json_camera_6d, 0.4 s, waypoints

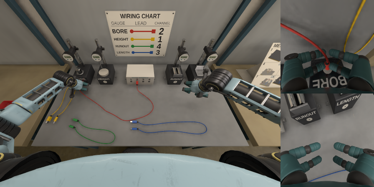R 306 -16 595, 8 14 99, 95 29 -11, 26, tips 19 -21 109, 19 21 109, -19 21 109, -19 -21 109. L -432 -43 743, -14 16 98, -99 -9 -13, 5, tips 19 11 109, 19 -10 109, -19 -11 109, -19 11 109. Base. Head 0 57. Camera 619, 0 -54 -84
{"right": {"position": [0.306, -0.016, 0.595], "rotation": [0.298, -0.947, 0.116, 0.951, 0.286, -0.115], "gripper": 0.026, "thumb": [0.019, -0.021, 0.109], "index": [0.019, 0.021, 0.109], "middle": [-0.019, 0.021, 0.109], "ring": [-0.019, -0.021, 0.109]}, "left": {"position": [-0.432, -0.043, 0.743], "rotation": [-0.064, 0.983, -0.171, -0.987, -0.088, -0.132], "gripper": 0.005, "thumb": [0.019, 0.011, 0.109], "index": [0.019, -0.010, 0.109], "middle": [-0.019, -0.011, 0.109], "ring": [-0.019, 0.011, 0.109]}, "base": [0.000, 0.000, 0.000], "head": [-0.002, 0.999]}

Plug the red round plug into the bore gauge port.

{"right": {"position": [0.306, -0.016, 0.594], "rotation": [0.298, -0.947, 0.116, 0.951, 0.286, -0.115], "gripper": 0.026, "thumb": [0.019, -0.021, 0.109], "index": [0.019, 0.022, 0.109], "middle": [-0.019, 0.021, 0.109], "ring": [-0.019, -0.021, 0.109]}, "left": {"position": [-0.432, -0.057, 0.751], "rotation": [-0.065, 0.983, -0.171, -0.987, -0.088, -0.132], "gripper": 0.005, "thumb": [0.019, 0.010, 0.109], "index": [0.019, -0.010, 0.109], "middle": [-0.019, -0.002, 0.103], "ring": [-0.019, 0.002, 0.103]}, "base": [0.000, 0.000, 0.000], "head": [-0.004, 0.998]}
